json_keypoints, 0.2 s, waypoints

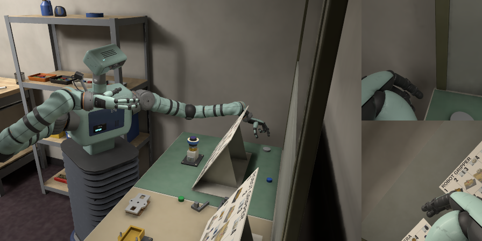R 492 -90 1293, -9 99 4, 97 10 -23, 81, tips 13 -10 103, 18 89 104, 3 90 105. L 531 711 912, 59 -24 -77, -39 -92 0, 40, tips 13 -3 105, 13 -75 105, 5 -36 62. Base. Camera 1325 -565 1589, -70 60 -38, 65 76 0
{"right": {"points": [503.5, -209.4, 1288.2, 443.4, -95.2, 1304.8, 540.9, -84.9, 1282.0], "thumb": [12.6, -10.3, 103.3], "index": [17.8, 89.0, 104.3], "middle": [3.4, 89.6, 105.3]}, "left": {"points": [459.9, 740.5, 1004.2, 519.0, 683.6, 911.7, 542.3, 738.7, 912.0], "thumb": [12.7, -3.4, 104.7], "index": [12.9, -75.4, 105.2], "middle": [5.4, -36.3, 62.4]}, "base": [0.0, 0.0, 0.000]}

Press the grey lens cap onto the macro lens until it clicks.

{"right": {"points": [503.2, -209.4, 1286.4, 442.9, -95.3, 1303.2, 540.3, -84.9, 1280.5]}, "left": {"points": [459.2, 740.4, 1002.6, 518.2, 683.3, 910.1, 541.5, 738.4, 910.3], "thumb": [12.7, -3.2, 104.7], "index": [12.9, -75.5, 105.2], "middle": [4.6, -36.3, 62.5]}, "base": [-0.1, 0.0, 0.000]}
